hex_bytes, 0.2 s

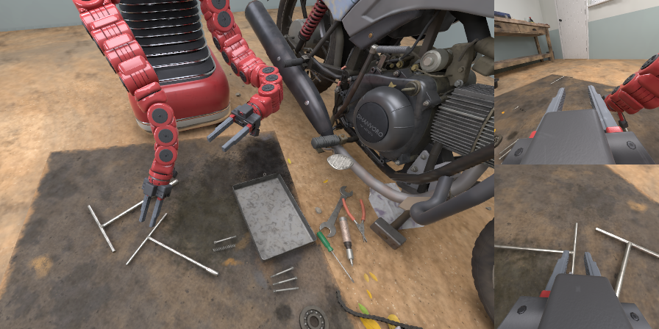R -291 719 355, -29 74 -61, -90 0 43, 30. L -58 461 464, -63 9 -77, -77 0 63, 45. Camera 794, 3 77 64, 100 -4 0

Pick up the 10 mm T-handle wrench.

8067F7800800800800A12800800800800800800700
